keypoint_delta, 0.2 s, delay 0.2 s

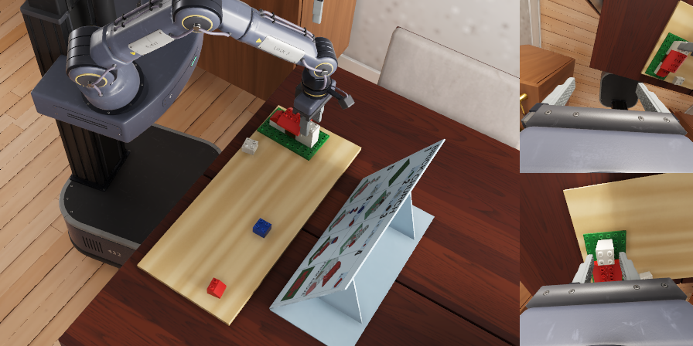R 159 1305 1110, 0 100 0, -59 0 -81, 45. L 191 1145 1365, 0 100 0, -36 0 -93, 110. Base. Camera 1391, 2 81 59, 100 -3 0

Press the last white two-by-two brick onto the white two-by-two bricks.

R448465493497500507501499493 L500500500499500500499500500 B500500500
